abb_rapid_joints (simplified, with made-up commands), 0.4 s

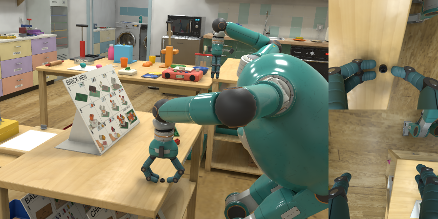R joints 129 145 -72 130 118 -108 -72, 248 -462 944, 0 1 -100, 0 100 1, 126, tips 0 -75 146, 12 74 147, -12 74 147. L joints 84 98 -64 130 -92 74 -128, 397 318 719, -2 0 -100, -100 6 2, 25, tips 0 22 129, 12 -20 130, -12 -20 130. Torso joints 309. Base. Camera 286 1335 1251, 11 -95 -28, -99 -13 5
T_ROB_R: MoveAbsJ [129.3,144.6,-72.0,129.7,117.6,-107.7,-71.9], v10, fine, tool0;
T_ROB_R: g_MoveTo 126.1;
T_ROB_R: Set_thumb [0.0,-74.9,145.6];
T_ROB_R: Set_index [11.5,73.6,146.7];
T_ROB_R: Set_middle [-11.5,73.6,146.7];
T_ROB_L: MoveAbsJ [84.1,98.1,-63.8,129.7,-91.8,74.0,-128.1], v10, fine, tool0;
T_ROB_L: g_MoveTo 25.3;
T_ROB_L: Set_thumb [0.0,22.4,129.2];
T_ROB_L: Set_index [11.5,-20.2,129.8];
T_ROB_L: Set_middle [-11.5,-19.7,129.8];
Set_torso [308.9];
Set_base [0.0,0.0,0.0];

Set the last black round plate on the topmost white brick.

T_ROB_R: MoveAbsJ [129.3,144.5,-72.1,129.7,117.5,-107.6,-71.8], v10, fine, tool0;
T_ROB_L: MoveAbsJ [83.8,97.7,-64.0,129.5,-91.9,74.0,-128.1], v10, fine, tool0;
T_ROB_L: g_MoveTo 16.8;
T_ROB_L: Set_thumb [0.0,17.4,129.2];
T_ROB_L: Set_index [11.5,-16.2,130.6];
T_ROB_L: Set_middle [-11.5,-15.8,130.6];
Set_base [0.0,-0.1,0.0];
